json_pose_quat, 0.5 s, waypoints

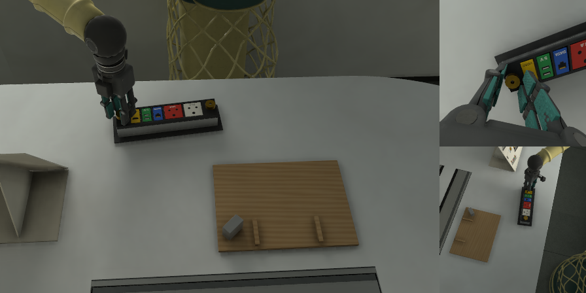R 601 -469 72, 1 -1 -100, 69 72 0, 32. Base. Camera 1429 -487 969, -58 20 -79, 29 96 2
{"arm": {"position": [0.601, -0.469, 0.072], "rotation": [0.006, 0.373, 0.928, -0.002], "gripper": 0.032}, "base": [0.000, 0.000, 0.000]}

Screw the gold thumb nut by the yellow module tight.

{"arm": {"position": [0.602, -0.469, 0.073], "rotation": [0.005, -0.115, 0.993, -0.002]}}
